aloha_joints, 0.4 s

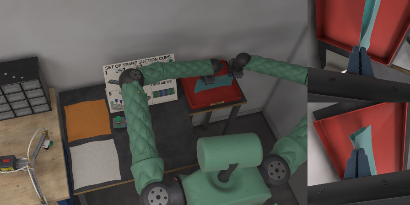R joints 110 64 -123 108 -101 60 -43, 794 -431 1016, 33 0 -95, -95 0 -33, 2. L joints 100 1 -109 86 81 -70 -2, 791 -258 1018, 33 0 -95, -95 0 -33, 2. Torso joints 736. Base. Camera -329 409 2602, 54 -18 -82, -26 -96 4
[1.740, 0.017, -1.895, 1.500, 1.413, -1.230, -0.033, 0.02, 1.925, 1.110, -2.142, 1.883, -1.758, 1.042, -0.751, 0.02, 0.736, 0.000, 0.000, 0.000]

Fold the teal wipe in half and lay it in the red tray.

[1.709, -0.019, -1.926, 1.328, 1.344, -1.170, -0.123, 0.02, 1.863, 1.011, -2.124, 1.721, -1.788, 0.922, -0.768, 0.02, 0.736, 0.000, 0.000, 0.000]
